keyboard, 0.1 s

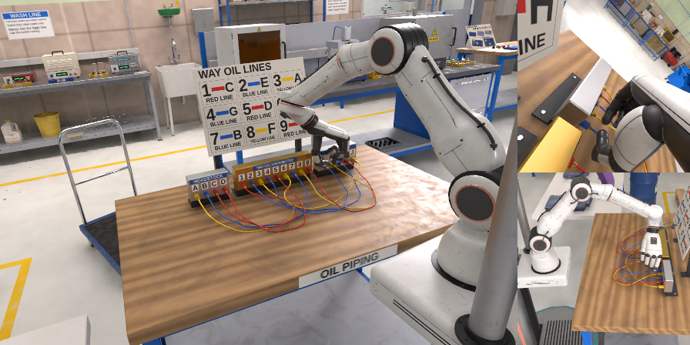R 227 524 1197, 8 99 -6, 92 -5 39, 2, tips 25 50 155, 25 84 157, 9 62 105, -14 57 94, -31 55 84. Base. Camera 590, -3 41 91, 100 6 0

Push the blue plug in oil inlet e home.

> a2 f6 w2 x1
